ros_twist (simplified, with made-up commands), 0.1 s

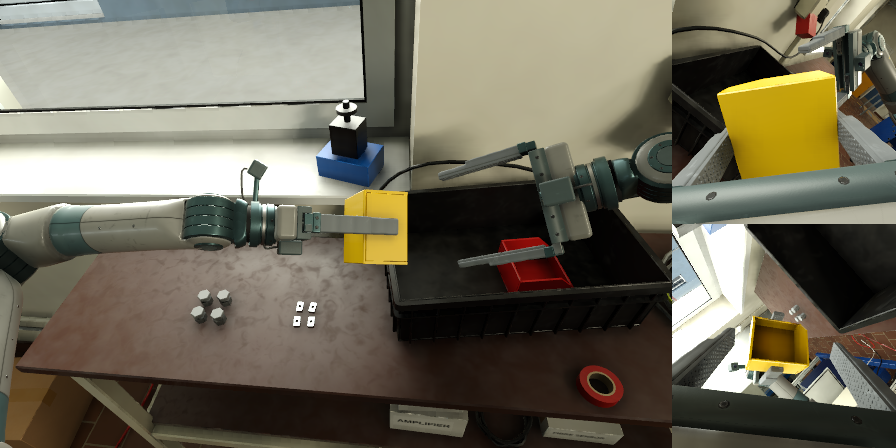R 575 -240 256, 11 89 -44, -74 -22 -63, 128. L 568 -114 234, 25 -93 -28, -61 -38 70, 110. Camera 108 -147 684, 71 15 -68, 12 -99 -9

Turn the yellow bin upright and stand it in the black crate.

right_twist: {linear: {x: -0.017, y: 0.084, z: 0.004}, angular: {x: 0.65, y: -0.23, z: 0.24}}
right_gripper: {position: 0.128}
left_twist: {linear: {x: 0.008, y: -0.030, z: 0.023}, angular: {x: -0.52, y: -0.33, z: -0.23}}
left_gripper: {position: 0.102}
